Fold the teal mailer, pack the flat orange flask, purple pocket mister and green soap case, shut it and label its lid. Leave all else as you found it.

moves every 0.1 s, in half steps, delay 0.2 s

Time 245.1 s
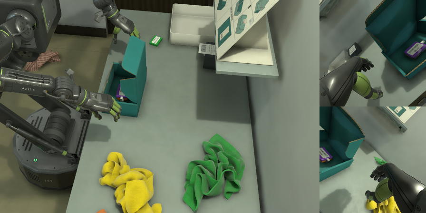C548 R459768481517599503597483517042t515518624i521575625m504575625r488576622l472577609e358700466 L473775599500600500404500529077t515499624i521407626m504407626r488407622l473405607e456723681

L575500592499508498500
L575500592499508498500e452490557
Re503494501 L576502594500508500500
L574502595500508500500
L570512590499508498500
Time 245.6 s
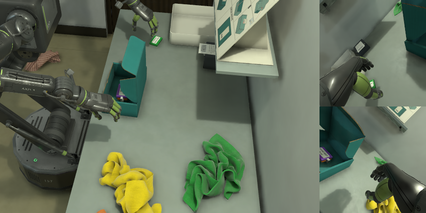C548 R459768481517599503597483517042t515518624i521575625m504575625r488576622l472577609e357700466 L494776625500600500407500537077t515499624i521407626m504407626r488407622l473405607e441722704

L550550563501506497500
L525580534
L507560513
L499520503
hold
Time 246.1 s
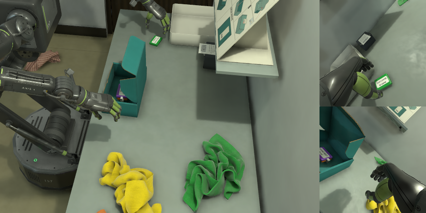C548 R459768481517599503597483517042t515518624i521575625m504575625r488576622l472577609e358699466 L507788642500600500409500542077t515499624i521407626m504407626r488407622l473405607e435726710

hold
hold
hold
L498530501t500497500i500501500r500501500l500501500
L496558501t500492500i500503500m500502499
L495560504t500497500i500501500m500501500
